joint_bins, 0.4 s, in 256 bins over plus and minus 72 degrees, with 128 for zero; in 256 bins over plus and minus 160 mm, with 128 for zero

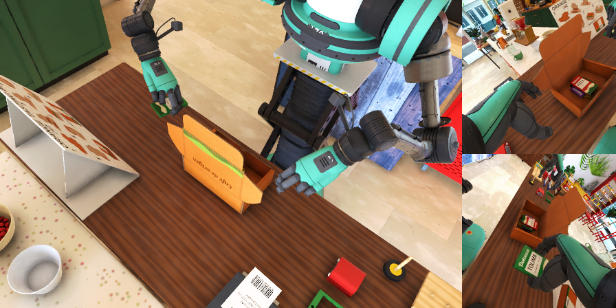R joints 69 72 -73 105 110 -60 -51, 439 -237 1031, 1 1 -100, 27 96 1, 50, tips 15 12 124, 24 77 126, 6 77 125, -10 43 56, -22 42 51. L joints 19 38 -7 123 57 -87 16, 436 180 1063, -10 -24 -97, -93 36 1, 72, tips 15 -3 124, 24 -90 126, 6 -90 125, -10 -40 66, -21 -39 59. Torso joints 359. Base. Camera 913 310 1750, -50 -34 -80, -63 78 6

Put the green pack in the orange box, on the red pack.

133 100 122 128 115 129 142 93 128 128 128 128 128 128 128 128 128 128 128 128 128 128 128 128 128 128 128 128 128 128 192 128 128 128 128 128 128 128 128 128 128 128 128 128 128 128 128 128 128 128
